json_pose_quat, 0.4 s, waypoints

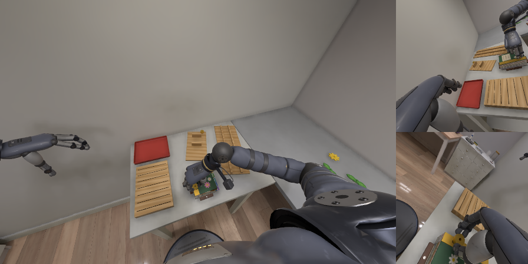R 334 -82 88, 0 0 -100, 3 100 0, 17, tips 15 31 124, 24 62 126, 6 64 125, -10 43 56, -22 42 51. L 484 315 281, 0 -24 -97, -51 84 -21, 96, tips 15 12 123, 21 -106 124, 4 -106 125, -13 -107 122, -28 -104 102. Base. Camera 126 -25 672, 64 -21 -74, -31 -95 0
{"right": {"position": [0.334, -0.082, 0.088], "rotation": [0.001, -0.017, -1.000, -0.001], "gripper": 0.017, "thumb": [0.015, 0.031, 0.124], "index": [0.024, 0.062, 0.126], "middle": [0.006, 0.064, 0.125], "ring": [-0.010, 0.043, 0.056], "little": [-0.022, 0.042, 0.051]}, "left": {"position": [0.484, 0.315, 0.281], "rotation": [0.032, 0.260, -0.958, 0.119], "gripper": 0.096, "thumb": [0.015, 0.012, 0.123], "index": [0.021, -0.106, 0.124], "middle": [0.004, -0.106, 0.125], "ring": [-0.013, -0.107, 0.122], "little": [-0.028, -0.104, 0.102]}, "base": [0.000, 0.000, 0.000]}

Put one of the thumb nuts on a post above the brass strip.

{"right": {"position": [0.334, -0.082, 0.085], "rotation": [0.001, -0.015, -1.000, -0.001], "gripper": 0.002, "thumb": [0.017, 0.047, 0.119], "index": [0.023, 0.054, 0.123], "middle": [0.006, 0.056, 0.122], "little": [-0.021, 0.042, 0.051]}}
